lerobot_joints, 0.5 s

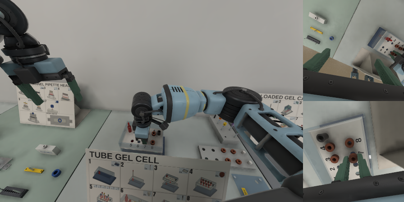R joints 106 19 -92 102 -93 89 10, 429 -30 978, 1 -1 -100, -96 28 -1, 21. L joints 122 42 -74 95 -76 114 -123, 470 239 1213, 0 0 -100, 0 -100 0, 110. Torso joints 471. Base. Camera 155 -14 1405, 79 -13 -60, -17 -99 0
{"right_j1.pos": 105.5, "right_j2.pos": 18.5, "right_j3.pos": -91.7, "right_j4.pos": 102.2, "right_j5.pos": -93.3, "right_j6.pos": 88.8, "right_j7.pos": 10.1, "right_grip.pos": 19, "left_j1.pos": 122.5, "left_j2.pos": 42.3, "left_j3.pos": -73.8, "left_j4.pos": 94.5, "left_j5.pos": -76.1, "left_j6.pos": 114.5, "left_j7.pos": -123.1, "left_grip.pos": 100, "t1.pos": 471.5, "forward.pos": 0.0, "left.pos": 0.0, "turn_left.pos": 0.0}

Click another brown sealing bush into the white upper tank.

{"right_j1.pos": 103.3, "right_j2.pos": 18.5, "right_j3.pos": -93.3, "right_j4.pos": 101.4, "right_j5.pos": -95.8, "right_j6.pos": 86.9, "right_j7.pos": 9.6, "right_grip.pos": 0, "left_j1.pos": 122.4, "left_j2.pos": 42.2, "left_j3.pos": -73.8, "left_j4.pos": 94.3, "left_j5.pos": -76.2, "left_j6.pos": 114.5, "left_j7.pos": -123.3, "left_grip.pos": 100, "t1.pos": 471.4, "forward.pos": -0.1, "left.pos": 0.1, "turn_left.pos": 0.0}
